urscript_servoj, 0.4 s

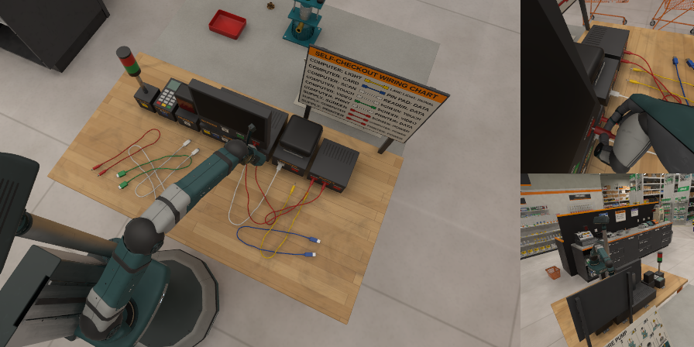R joints -76 46 63 49 97, 211 710 975, -48 51 -71, 80 -6 -59, 1, tips 19 34 107, 19 53 109, 6 45 62. Torso joints 570. Base. Camera 454 261 2088, -15 31 -94, 91 42 0
servoj([-1.3178, 0.8014, 1.0944, 0.8492, 1.6943])
rq_move(253)
set_thumb([0.019, 0.034, 0.107])
set_index([0.019, 0.053, 0.109])
set_middle([0.006, 0.045, 0.062])
set_torso([0.570])
set_base([0.000, 0.000, 0.0000])

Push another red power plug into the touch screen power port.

servoj([-1.3168, 0.8142, 1.0736, 0.8566, 1.6936])
rq_move(255)
set_thumb([0.023, 0.063, 0.085])
set_index([0.026, 0.026, 0.084])
set_middle([0.006, 0.045, 0.063])
